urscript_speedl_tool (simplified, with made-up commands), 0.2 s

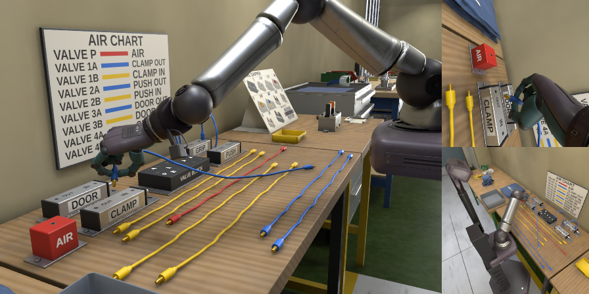R -232 255 794, -36 84 41, -92 -24 -30, 2, tips 17 35 106, 19 58 108, 7 45 63, -10 43 56, -22 42 51. Base. Camera 366, 0 24 97, 100 2 0

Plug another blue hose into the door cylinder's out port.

speedl(in_tool([-0.064, 0.146, 0.039, -0.10, -0.52, -0.43]), a=5)
rq_move(255)
set_thumb([0.000, 0.000, 0.000])
set_index([0.000, 0.000, 0.000])
set_middle([0.000, 0.000, 0.000])
set_ring([0.000, 0.000, 0.000])
set_little([0.000, 0.000, 0.000])
set_base([0.000, 0.000, 0.00])
